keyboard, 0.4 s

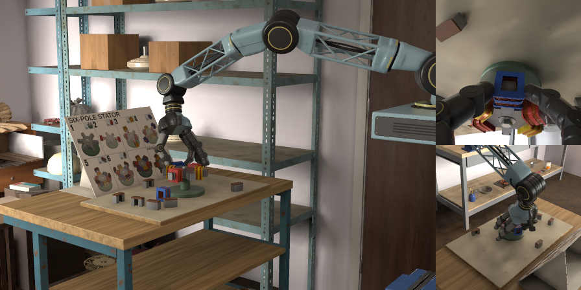R -140 430 2100, 8 92 -37, 93 6 36, 34, tips 0 -29 175, 30 101 174, 0 28 178, -30 95 176. Camera 1385, 0 17 98, 100 0 0

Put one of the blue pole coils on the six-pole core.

> d8 s19 x15
